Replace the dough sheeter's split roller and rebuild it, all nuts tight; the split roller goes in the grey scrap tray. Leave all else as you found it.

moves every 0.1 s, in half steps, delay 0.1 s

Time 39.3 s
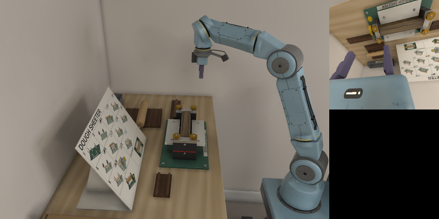C530 R536621529500600500492500400072e601585480

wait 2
R500500497 B500499500
R500500494 B500498500
R500500494 B500497500
R498500493 B500496500
R498500490 B500495500
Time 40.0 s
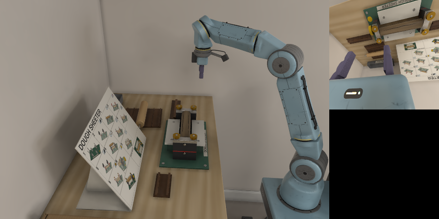C530 R536621528500600500492500400072e601585480

R499500489 B500494500
R499500486 B500493500
R498500485 B500492500
R498500482 B500491500
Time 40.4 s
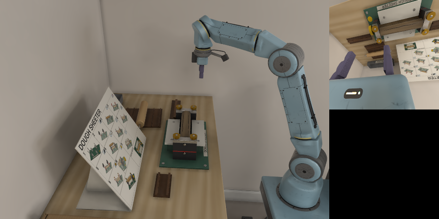C530 R536621529500600500492500400072e602584481

R499500480 B500491500
R499500480 B500490500
R498500479 B500489500
R498500476 B500488500
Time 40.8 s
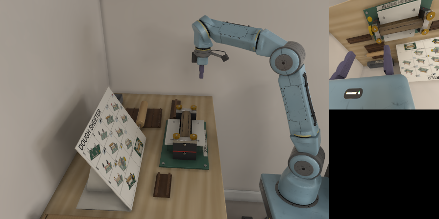C530 R536621528500600500492500400072e604583483

R498500476 B500487500
R499500475 B500487500
R497500473 B500486500
R497500470 B500486500
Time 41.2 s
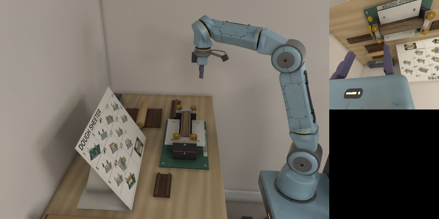C530 R536621529500600500492500400072e606582486

R497502470 B500485500
R497500470 B500485500
R497498468 B500484500
R497500470 B500484500
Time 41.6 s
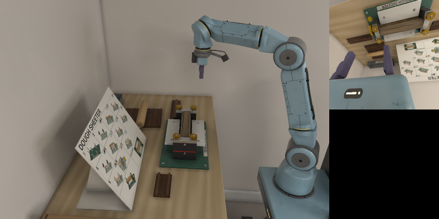C530 R536621528500600500492500400072e608581490

R496500469 B500484500
R496500466 B500483500
R498500466 B500483500
R498500466 B500483500
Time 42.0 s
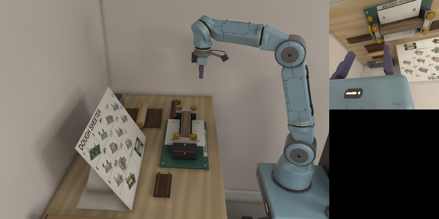C530 R536621528500600500492500400072e610581495

R496500466 B500483500
R497500468 B500483500
R497500468 B500483500
R496500466 B500484500
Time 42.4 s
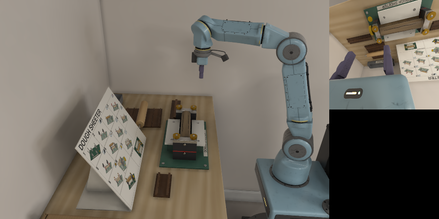C530 R536621529500600500492500400072e613580500

R496500469 B500484500
R497500468 B500484500
R499500469 B500484500
R497500468 B500484500
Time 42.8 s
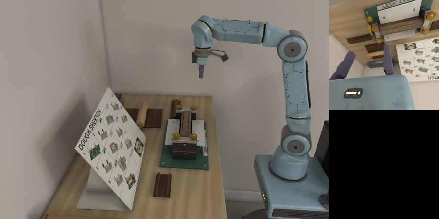C530 R536621529500600500492500400072e615579505

R497500470 B500484500
R497500470 B500485500
R497500473 B500486500
R497500470 B500486500
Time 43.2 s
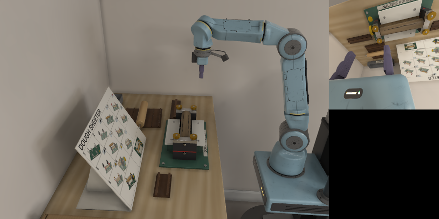C530 R536621529500600500492500400072e616579511

R499500475 B500487500
R499500475 B500487500
R498500476 B500488500
R496500478 B500489500
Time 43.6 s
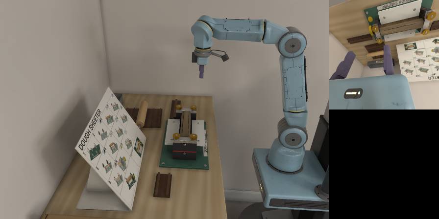C530 R536621528500600500492500400072e617579515

R499500480 B500490500
R498500482 B500490500
R498500485 B500491500
R498500485 B500492500
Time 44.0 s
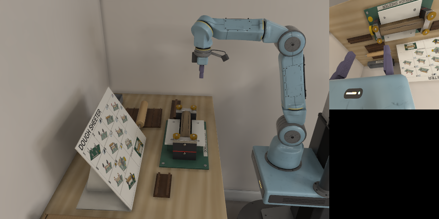C530 R536621529500600500492500400072e618579519

R499500486 B500493500
R498500487 B500494500
R498500490 B500495500
R500500492 B500496500
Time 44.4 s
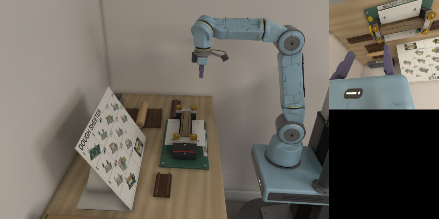C530 R536621529500600500492500400072e618579522

R500500494 B500497500
hold
R500500497 B500499500
hold
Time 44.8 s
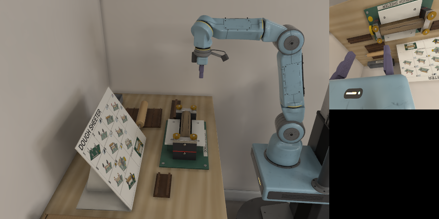C530 R536621529500600500492500400072e618579523

hold
hold
hold
hold
R500502500e500490500
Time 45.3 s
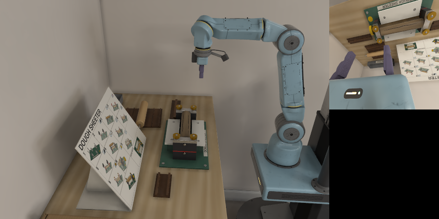C530 R536621529500600500492500400072e618579523

Re503482500
Re503476500
Re503472500
Re501466499
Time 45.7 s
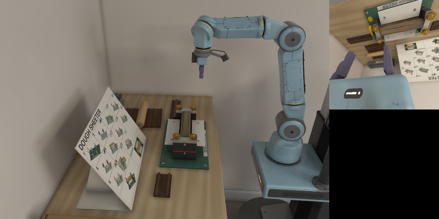C530 R536621529500600500492500400072e618576523

Re500462500
Re500462500
Re499462501
Re497460500
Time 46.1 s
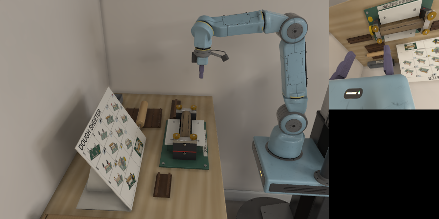C530 R536621529500600500492500400072e618568523

Re497460500
Re496462502
Re496464502
Re494468500
